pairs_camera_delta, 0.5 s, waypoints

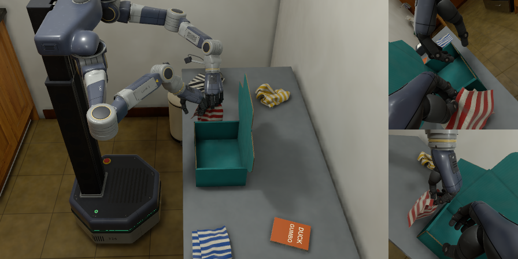R -6 -78 1590, 0 72 69, 98 -14 14, 35, tips 15 22 124, 21 71 125, 4 71 125, -13 72 122, -27 74 110. L 63 -108 1687, 1 72 69, -2 -69 72, 0, tips 13 -47 121, 23 -57 126, 3 -57 126, -13 -49 122, -28 -52 109. Base. Camera 2044, 0 -72 -69

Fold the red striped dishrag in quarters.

R: position x=+0 y=+0 z=+0 grip=+1 thumb thumb_x=+0 thumb_y=+0 thumb_z=+0 index index_x=+0 index_y=+0 index_z=+0 middle middle_x=+0 middle_y=+0 middle_z=+0 ring ring_x=+0 ring_y=+0 ring_z=+0 little little_x=+0 little_y=+0 little_z=+0 | L: position x=+0 y=+3 z=+7 rotation rx=-6.5 ry=+0.0 rz=+0.1 thumb thumb_x=+6 thumb_y=-29 thumb_z=-17 index index_x=-3 index_y=+24 index_z=-11 middle middle_x=+2 middle_y=+12 middle_z=-6 ring ring_x=+0 ring_y=-1 ring_z=+0 little little_x=+0 little_y=+0 little_z=+0 | base forward=+0 left=+0 turn_left=+0.0
